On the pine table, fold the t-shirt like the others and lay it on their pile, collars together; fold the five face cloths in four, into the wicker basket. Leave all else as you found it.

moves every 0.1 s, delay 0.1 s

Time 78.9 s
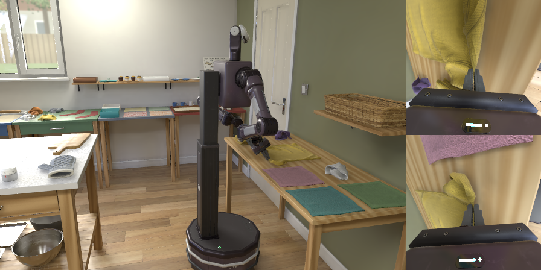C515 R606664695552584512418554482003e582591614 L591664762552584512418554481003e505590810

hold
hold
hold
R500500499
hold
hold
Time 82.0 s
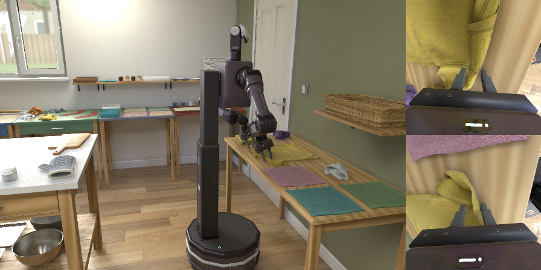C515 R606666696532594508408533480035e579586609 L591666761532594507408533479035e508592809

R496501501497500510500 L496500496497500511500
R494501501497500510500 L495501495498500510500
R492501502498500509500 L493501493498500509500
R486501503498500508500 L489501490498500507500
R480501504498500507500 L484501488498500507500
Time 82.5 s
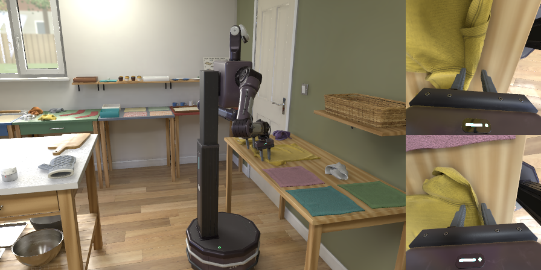C515 R602666697514599503403514479035e552594617 L588666758513599503403514478035e505595800

R478501503499500506500 L481501488499500506500
R478501502499500505500 L480501488499500505500
R478500500499500503500 L479500491499500504500
R477499498499500503500 L478499492499500503500
R478499498 L479499493499500502500
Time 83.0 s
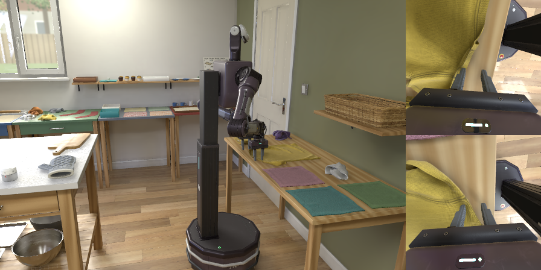C515 R590667698504600501402504479035e547594620 L577667752504600501403504478035e506595801

R480499498500499502500 L481499494499501502500
R486498497500497502500 L486498495500502502500
R489496498500495502500 L490496498500505502500
R494493498500492501500 L494493500500509501500
R497491497500489500500 L495491501500510500500
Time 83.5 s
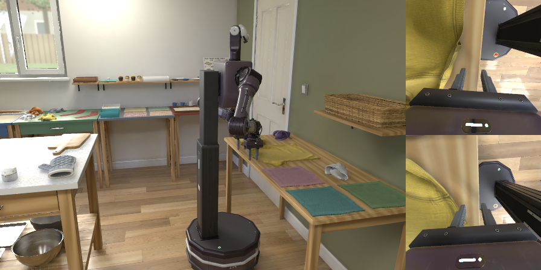C515 R581665697500600501404500473035e547591616 L570665749500600500401500484035e506592806

R498491497499491500500 L498491503500508500500
R499494497499494500500 L499493502500506500500
R500497499 L499497500500503500500
L499499500
R500499500
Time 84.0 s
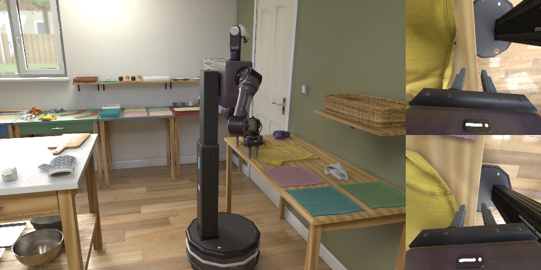C515 R581662696500600500408500462035e547589614 L569662750500600500400500495035e507590811

hold
L500500500
hold
L500500500
L501500500
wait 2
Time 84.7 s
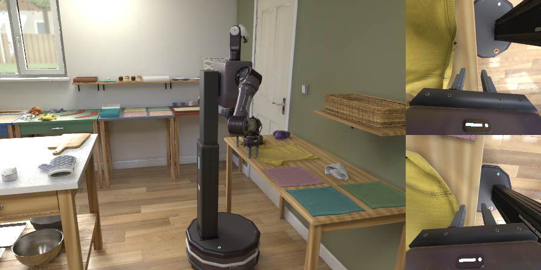C515 R581662696500600500407500462035e546589614 L569662750500600500400500495035e507590810

hold
R500498500 L499498500
R500492500e497493501 L499492500e498492500
R499484500e498484501 L500484500e498483499
R499477500e499478500 L500477500e500478500
R499473500e498477500 L499473500e503478504
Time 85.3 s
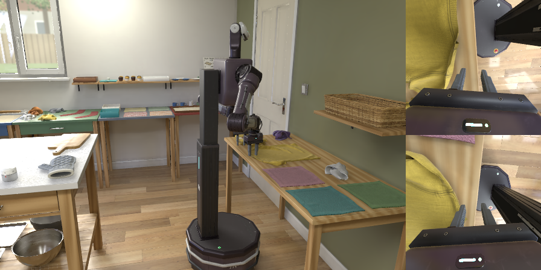C515 R581657696500600500407500462035e546586615 L569657750500600500400500495035e506587810

R499475500e498478500 L499475500e502478503
R500478500e499478500 L500478500e500479501
R500479500e499479500 L500479499e500480499
R500479500e500479499 L500479499e500480499
R500480500e500479499 L500480500e499480499
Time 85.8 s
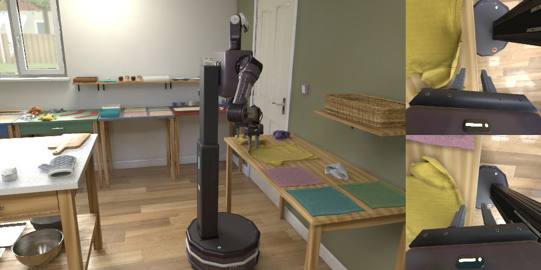C515 R581644696500600500407500462035e545574615 L569644750500600500400500495035e507575812

R500482500e501480499 L499482500e498480498
R500487500e502481500 L499487500e496482494
Re502490500 Le497490495
hold
hold
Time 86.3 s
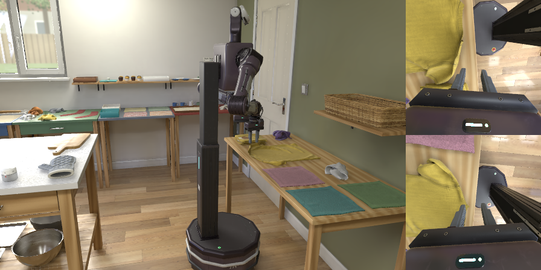C515 R581637696500600500408500462035e546564615 L569637750500600500400500495035e506565810

hold
R499499500
R500499500500499500510 L500499500500501500510
R503500499500497500500 L503500502500504500500
R507502498500493500500 L506501504500507500500
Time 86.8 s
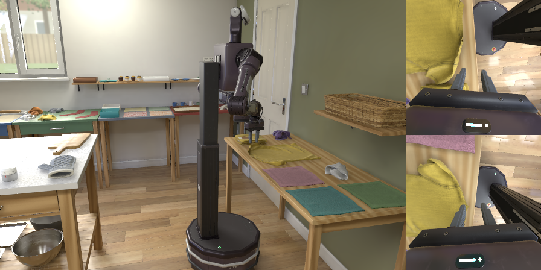C515 R581637696500600500408500461035e546565615 L569637750500600500400500496035e506565810

R512503497500488500500 L510503507500511500500
R516503497500485500500 L514504510500515500500
R518504496500482500500 L516504512500518500500
R519505496500481500500 L517505513500519500500
R520505496500481500500 L518505513500519500500
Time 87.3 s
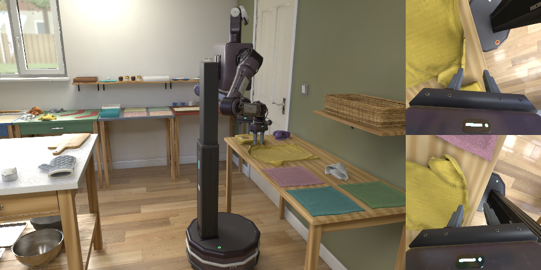C515 R589639694500600500422500438045e537567623 L576639755500600500403500523045e500567799

R521504496500481499500 L517505513500519500500
R521504496500481499500 L517504513500519500500
R520505496500481500500 L518504512500519500500
R520505496500481500500 L518505512500519499500
R520504496500481500500 L517505513500519499500
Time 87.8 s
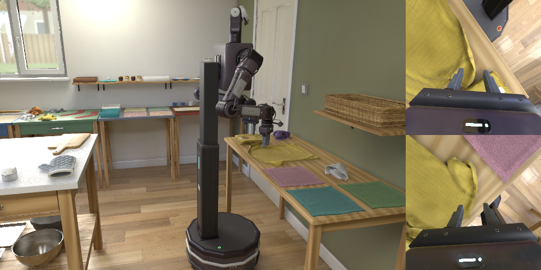C515 R601642692500600500449500414045e533572636 L586642762500600499417500556045e500571784

R520504496500481500500 L517504513500519500500
R520504496500481499500 L518504513501519500500
R520505496500481499500 L518505512501519500500
R519505496500481500500 L517505512500519500500
R519504496499481500500 L517504512500519500500
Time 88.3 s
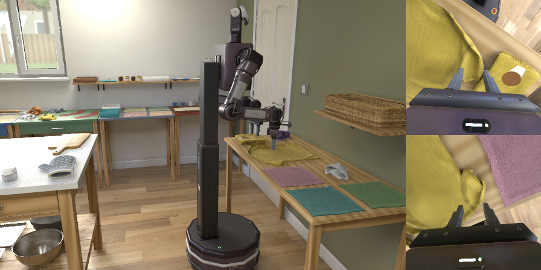C515 R612645690500600501484501401045e537578647 L596645769500600500443500582045e506577776

R519504496499482499500 L517504512500519499500
R519504496500483500500 L516504512500518499500
R516503496500484500500 L513504510500516500500
R511502498500488500500 L510502508500512500500
R507501498500492500500e512505504 L507501506500508500500
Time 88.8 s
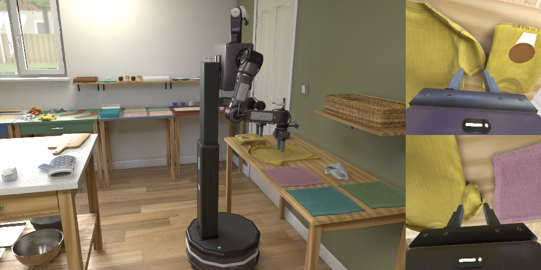C515 R622647688500600500517500401045e546582654 L605648776500600500474500596045e515581772

R503500499e508504502
R501500499500499499500
hold
R498499500500500500500
hold
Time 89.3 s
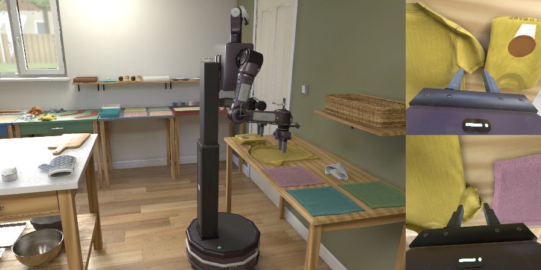C515 R624648687500600500522500402045e549583653 L606648777500600500478500598045e518582771

hold
hold
hold
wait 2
L499501500500503500500
L500503500500507500500
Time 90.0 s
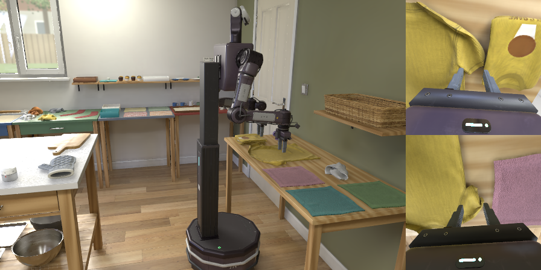C515 R624648687500600500522500402045e549584654 L607648777500600500479500598045e518582771

L501506500500511500500
L502510500500514500500
L502512500500516500500
L502514500500518499500
L501515500500518499500
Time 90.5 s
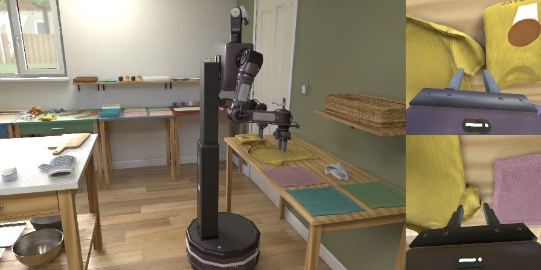C515 R624648687500600500522500402045e549584654 L608653777500600500504500600045e520583774

L500516500500517500500
L500517500500515500500
L500518500500511500500
L499519500
L499519500
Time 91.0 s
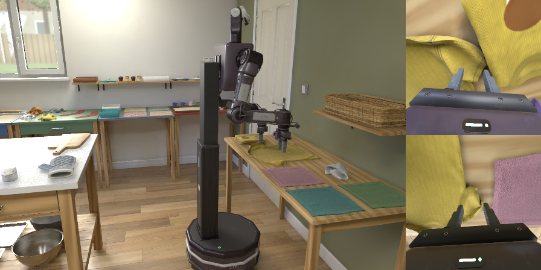C515 R624648687500600500522500402045e549583654 L608663777500600500530500595045e523583780

L499514500e506501509
L499510500
R500500500 L499509500
hold
L499504500498501500500
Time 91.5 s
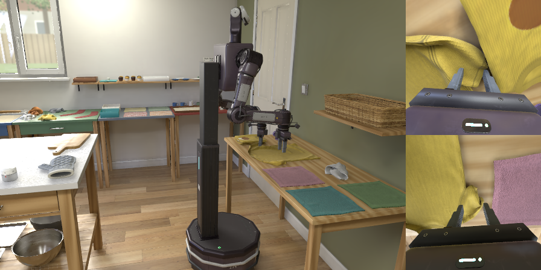C515 R624648687500600500522500402045e549584654 L608668777500600501530499596045e525583785

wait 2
L499504500498500500490
L499504500498500500490
L499504500498500501490
hold
L498504500499500500490
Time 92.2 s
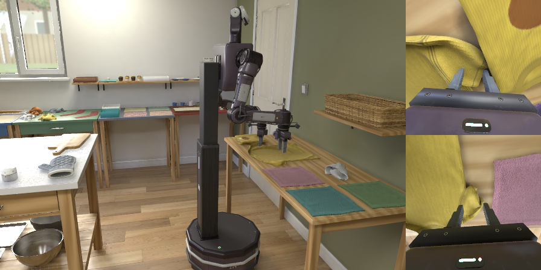C515 R624648687500600500522500402045e549584654 L609668777500600501530499595036e525583785

L497503499499500500495
hold
hold
hold
hold
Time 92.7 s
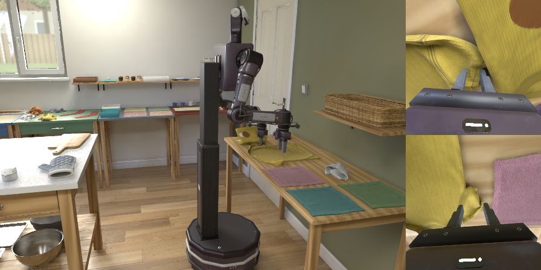C515 R624648687500600500522500402045e549584654 L609668777500600501530499595030e525584785

hold
hold
L497502501
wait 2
L497502501499500500490
L497502501499500500490
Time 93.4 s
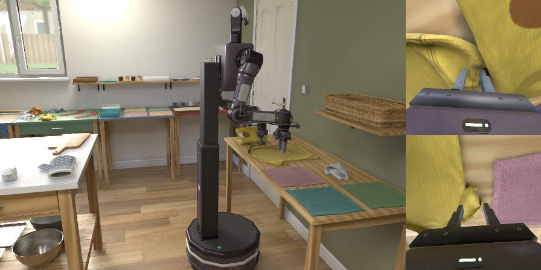C515 R624648687500600500522500402045e549584654 L609668777500600500531500595030e525584785

L497502500499499500490
hold
hold
L497502501
L498501500500500500494
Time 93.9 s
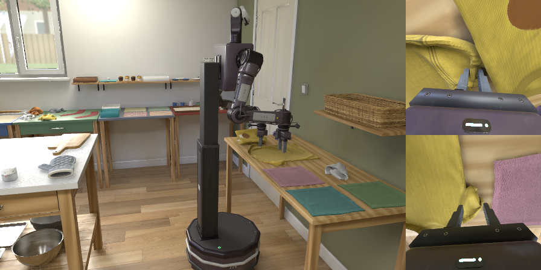C515 R624648687500600500522500402045e549584654 L609668777500600500530500595020e525584784

L499501500
hold
hold
L499501500500500500493
L499501500500500500493
hold
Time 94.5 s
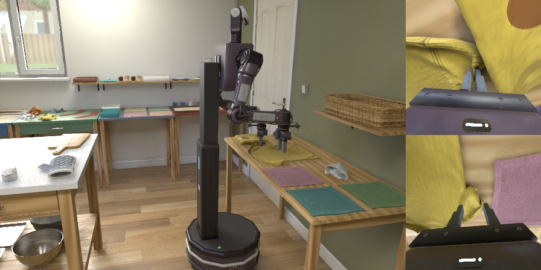C515 R624648687500600500522500402045e549584654 L608668777500600500530500595005e525584784

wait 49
L499497499500499500500
L498491499500498500500
L499485497500496500495
L499480495500494500500
L499478492500492500500
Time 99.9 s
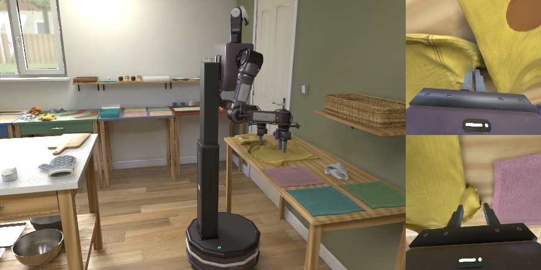C515 R624648687500600500522500402045e549584654 L608665776500600500527501596005e524584782

L499478489500490500500
L501479486500488500500
L501480483500487500500
L502483480500486500500
L502487478501486500500
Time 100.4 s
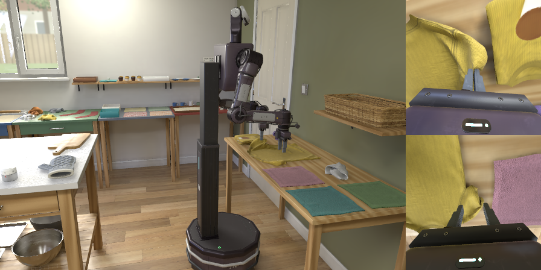C515 R624648687500600500522500402045e549584654 L608653770500600499508501600003e521583776

L502493478502486500500
L503498478502486500500
L503501477502487500500
L503502476503488500500
L502502476503487500500
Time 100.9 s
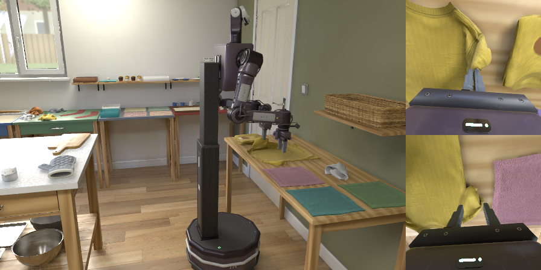C515 R624648687500600500522500402045e549584654 L610650757499600503481497598003e525584781

L502503476503487500500
L502504477504489500500
L502505479505490500500
L502508480505491500500
L502512481505492500500
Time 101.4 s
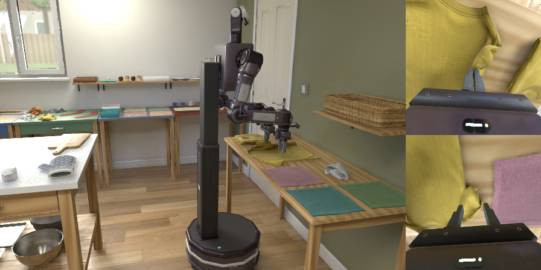C515 R624648687500600500522500402045e549584654 L612653745498599510460490591003e536585784

L502515484505492500500
L502515486505493500500
L501512489504495500500
L500507493502496499500
L499503497
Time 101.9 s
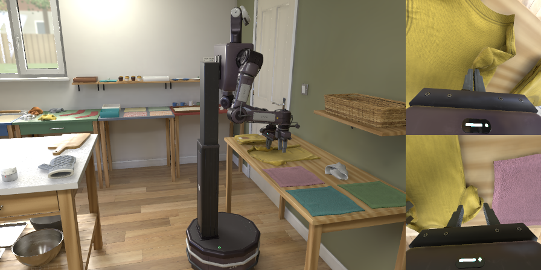C515 R624648687500600500522500402045e549584654 L614660736495598520448481583003e547586781

hold
hold
hold
hold
L495502498
L491505495
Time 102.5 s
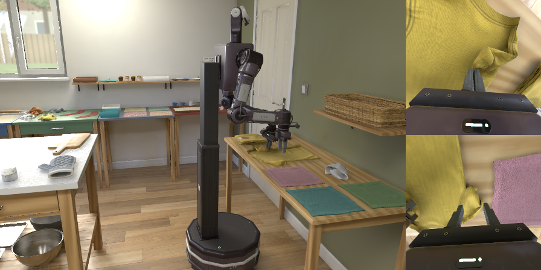C515 R624648687500600500522500402045e549584654 L614661735496598520447481583003e548586781

L490506495
L491505495
L494503497
hold
hold
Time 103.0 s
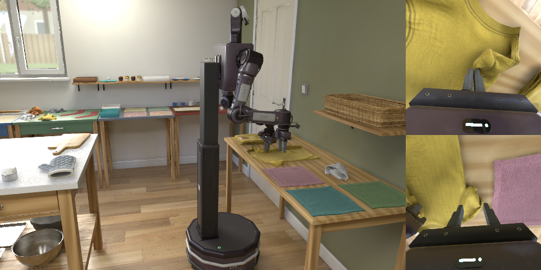C515 R624648687500600500522500402045e549584654 L610664733496598520447481582003e547586780

hold
hold
hold
L499499500500500500532
hold
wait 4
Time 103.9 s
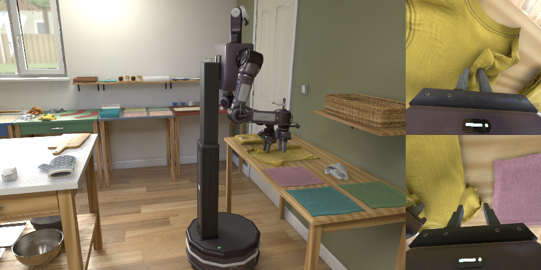C515 R624648687500600500522500402045e549584654 L610664733496598520447481583029e547586780

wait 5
L499499500
L499495498500501500500
L499489496499502500500
L499483494498504501500
L499478494497505501500
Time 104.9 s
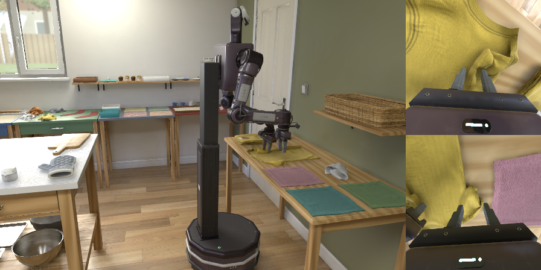C515 R624648687500600500522500402045e549584654 L610661732496598519448482583035e547586781

L498476497496507500500
L496476501495508499500
L495477505495508499500
L494478510495508500500
L492478516495509500500
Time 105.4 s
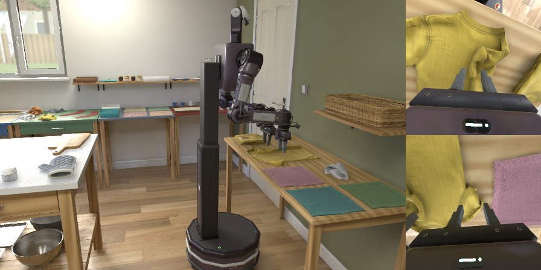C515 R624648687500600500522500402045e549584654 L609649731498599512460488591035e541586783

L491479520495509500500
L491482524495508500500
L490485525495508499500
L491489521496506499500
L494493516498504500500
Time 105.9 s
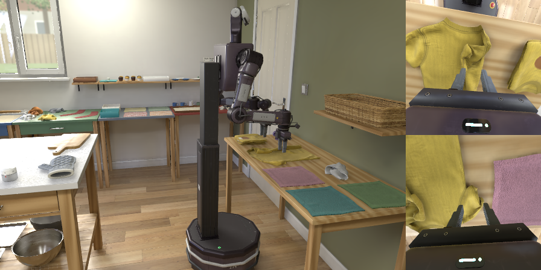C515 R624648687500600500522500402045e549584654 L604638742500600502475498597035e525583784

L497496508
hold
hold
hold
R498499499500500500485 L499500500500503500507
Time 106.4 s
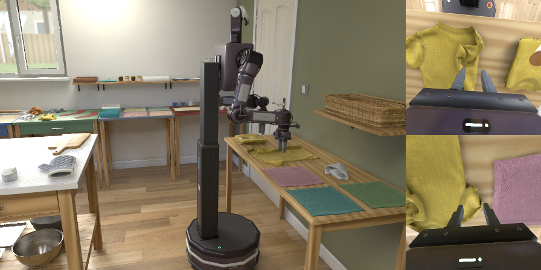C515 R624648687500600500522500402045e549584654 L603636746500600500479500598035e520582783

L499500500500506500500
R498500498 L499500500500511500500
R498501497 L500500500500515500500
R498501496 L500501500500517500500
R497501497 L500502500500518500500
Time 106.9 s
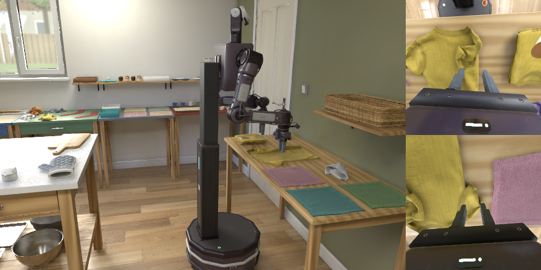C515 R623648686500600500522500402030e548584654 L603636746500600500494500600042e520582782

R497501497 L500503500500518500500
R497501497 L500504500500518499500
R498501496 L500505500500518499500
R498502497 L500505500500519500500
R498503497 L500505500500519500500
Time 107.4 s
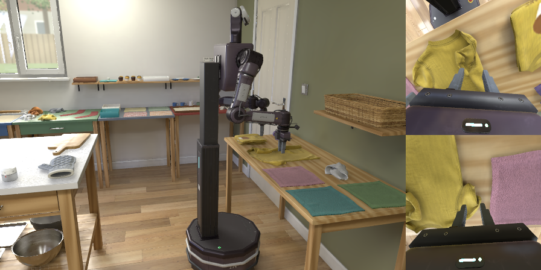C515 R622649684500600500522500402030e547583652 L604639746500600500529500596042e520583781

R498503497 L500506500500518500500
R497503497 L499507500500518500500
R497503497 L499508500500518500500
R497504498 L499509500500518500500
R498504498 L500509500499518500500
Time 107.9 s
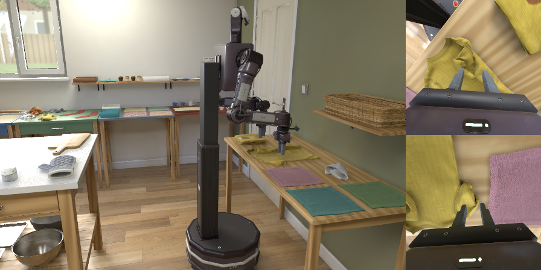C515 R622651683500600500522500402030e548582649 L604643746500600500560500580042e521583780

R498504497 L500509499499518500500
R498504498 L500509499500519500500
R497505498 L499510500500519499500
R497505498 L499511500500518499500
R498505498 L499512499500518500500
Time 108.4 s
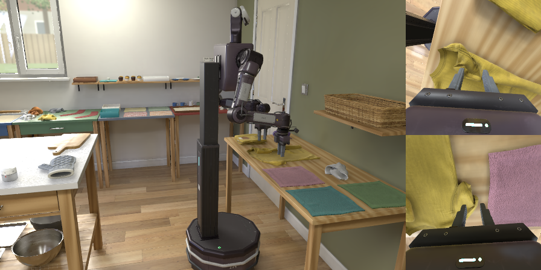C515 R621653681500600500522500402030e548582644 L604648746500600500585500553042e524584781

R498505498 L500512499500518500500
R498505498 L500513499500517500500
R498506498 L500514499500514500500
R498508498 L499518497500508500500
R498509498 L499521497
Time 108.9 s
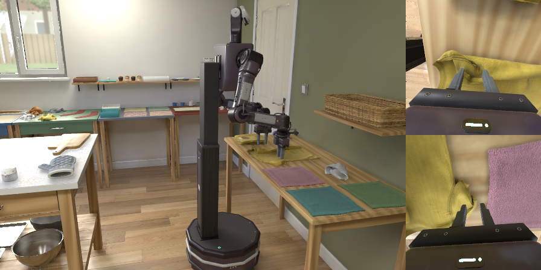C515 R620657680500600500522500402030e549580640 L605655745500600500597500524042e529584786

R498507499 L500518497
R499504500 L500512498
R499502500 L499506499
hold
hold
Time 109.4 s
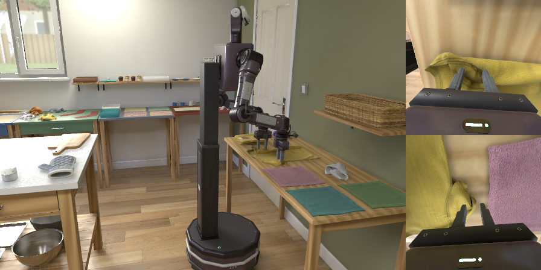C515 R620660680500600500522500402030e551580636 L605664744500600500598500522042e534584790

hold
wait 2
L500500496
L501501491
L502502486
L502503482
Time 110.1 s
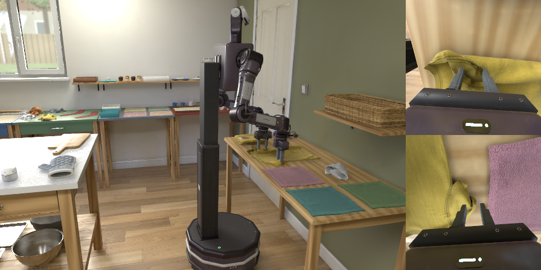C515 R620660680500600500522500402030e551580636 L605664742500600500598500522042e535584789

L503503479
L503503477
L503502477
L503502477
L503502475
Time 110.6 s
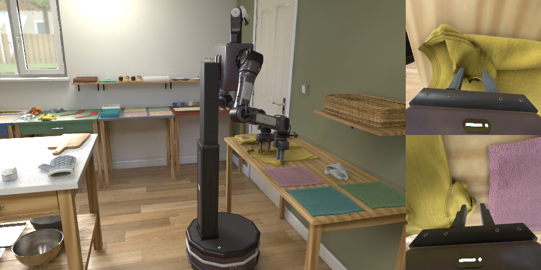C515 R620660680500600500522500402030e551580636 L607666730500600500598500522042e542586785

L503500474
L503496480
L502491487
L499485495
L497481503
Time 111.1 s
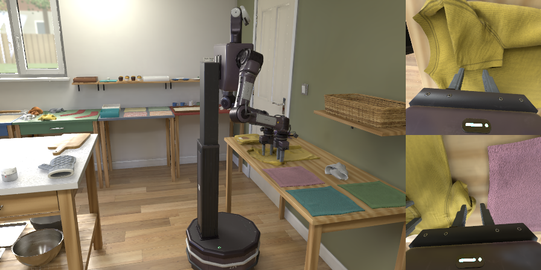C515 R620660679500600500522500402030e551580636 L609665719500600500598500522042e547586779

L495480510
L493481514
L492482517
L492482519
L491484522
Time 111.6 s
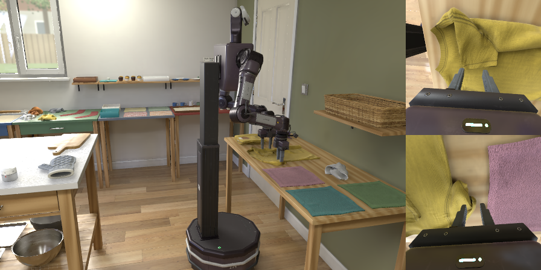C515 R620660680500600500522500402030e551580636 L607654724500600500598500522042e539586780

L491485522
L492487522
L493489522
L494490521
L495490520
